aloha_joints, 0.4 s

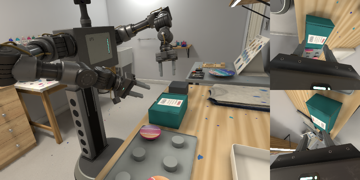R joints 93 62 -116 132 -6 -23 -157, 510 -177 176, 58 66 -47, -62 -2 -79, 50. L joints 110 20 -107 103 -53 8 -93, 550 38 201, 17 -37 -91, 98 3 17, 60. Torso joints 723. Base. Camera 816 -762 449, -48 80 -37, 87 49 -8
[1.924, 0.342, -1.872, 1.800, -0.919, 0.139, -1.614, 0.54, 1.630, 1.079, -2.032, 2.302, -0.106, -0.399, -2.748, 0.45, 0.723, 0.000, 0.000, 0.000]

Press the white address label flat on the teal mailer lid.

[1.922, 0.345, -1.873, 1.804, -0.919, 0.135, -1.614, 0.54, 1.630, 1.079, -2.032, 2.301, -0.105, -0.399, -2.748, 0.45, 0.723, 0.000, 0.000, 0.000]
